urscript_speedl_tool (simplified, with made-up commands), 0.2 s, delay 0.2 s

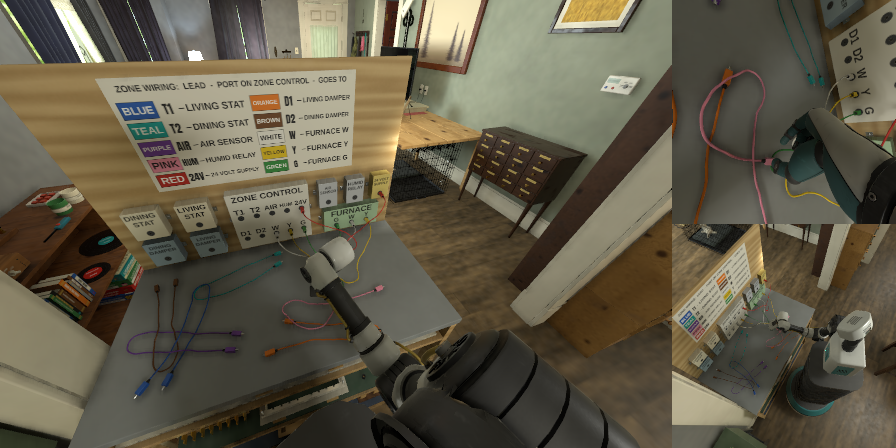R -29 638 452, 32 95 6, -82 24 52, 13, tips 15 27 124, 15 67 125, 6 44 74, -10 40 66, -22 39 59. Base. Head -38 39. Camera 1554, 0 63 77, 100 0 0

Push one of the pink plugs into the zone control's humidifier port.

speedl(in_tool([-0.093, -0.091, 0.062, 0.05, -0.37, 0.59]), a=5)
rq_move(210)
set_thumb([0.000, 0.000, 0.000])
set_index([0.000, 0.000, 0.000])
set_middle([0.000, 0.000, 0.000])
set_ring([0.000, 0.000, 0.000])
set_little([0.000, 0.000, 0.000])
set_base([0.000, 0.000, 0.00])
set_head([0.00, 0.00])
